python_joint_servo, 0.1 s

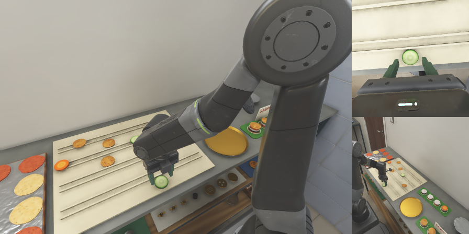R joints -36 26 109 0 45 36, 389 161 47, 0 0 -100, 0 -100 0, 63. Torso joints 411. Base. Camera 44 319 601, 69 -41 -60, -49 -87 3
arm.servo_j([-0.631, 0.447, 1.909, 0.003, 0.785, 0.633])
arm.gripper.move(0.063)
torso.move(0.411)
base.move(0.000, 0.000, 0.000)

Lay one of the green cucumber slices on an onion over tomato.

arm.servo_j([-0.634, 0.465, 1.918, 0.003, 0.759, 0.636])
arm.gripper.move(0.060)
